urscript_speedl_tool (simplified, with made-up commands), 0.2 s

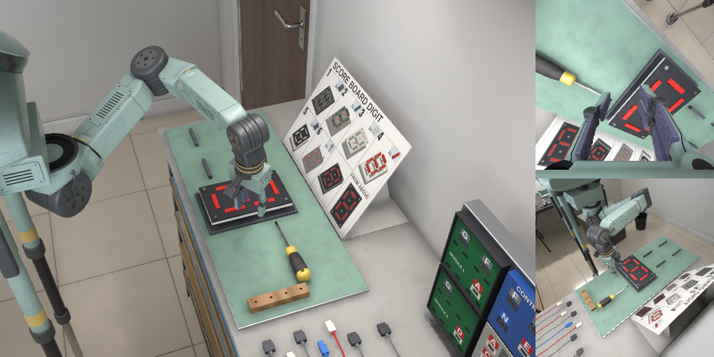R -36 996 1006, 1 99 15, -82 -8 56, 46. Base. Camera 1115, 0 67 74, 100 0 0

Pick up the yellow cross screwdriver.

speedl(in_tool([0.062, -0.238, -0.027, -0.18, -0.13, -1.38]), a=5)
rq_move(158)
set_base([0.000, 0.000, 0.00])
